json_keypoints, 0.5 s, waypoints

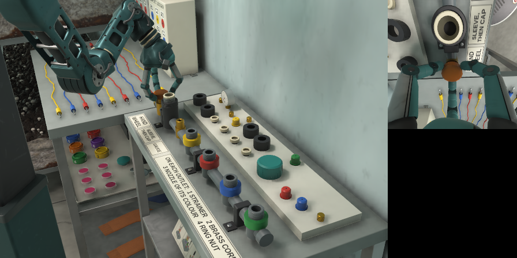R 515 -77 943, 0 0 -100, -13 99 0, 40, tips 0 -28 151, 24 14 151, -25 14 151. Base. Camera -560 -565 1468, 82 30 -48, 32 -95 -5
{"arm": {"points": [514.9, -77.0, 1062.5, 518.8, -106.7, 942.6, 510.9, -47.4, 942.5], "thumb": [0.0, -28.5, 150.6], "index": [23.7, 13.7, 150.9], "middle": [-25.0, 14.4, 150.9]}, "base": [0.0, 0.0, 0.000]}

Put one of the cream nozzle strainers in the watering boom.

{"arm": {"points": [514.6, -79.6, 1077.1, 518.4, -113.8, 957.1, 510.6, -45.4, 957.2], "thumb": [0.0, -33.1, 151.9], "index": [27.7, 16.3, 152.1], "middle": [-28.1, 16.1, 152.0]}, "base": [-0.2, 0.0, 0.000]}
